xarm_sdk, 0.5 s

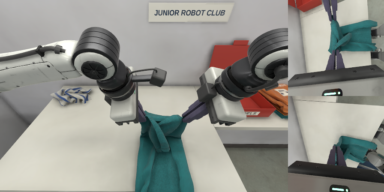R 420 -141 935, 30 24 -92, -95 4 -30, 5. L 422 7 935, 30 -24 -92, -95 -4 -30, 5. Base. Head 0 40. Camera 156 0 1250, 76 0 -65, 0 -100 0
right.set_servo_cartesian([420.5, -140.9, 934.6, -161.9, 13.9, -87.7])
right.set_gripper_position(36)
left.set_servo_cartesian([421.7, 7.1, 935.3, -161.9, -14.1, -92.1])
left.set_gripper_position(31)
base.move(0.0, 0.0, 0.0)
head.move(0.0, 40.2)

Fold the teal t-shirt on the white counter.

right.set_servo_cartesian([434.1, -151.2, 935.4, -162.1, 13.7, -89.4])
right.set_gripper_position(0)
left.set_servo_cartesian([439.0, -3.6, 936.1, -161.5, -14.1, -93.8])
left.set_gripper_position(0)
base.move(-16.2, -0.1, 2.2)
head.move(-0.1, 40.1)
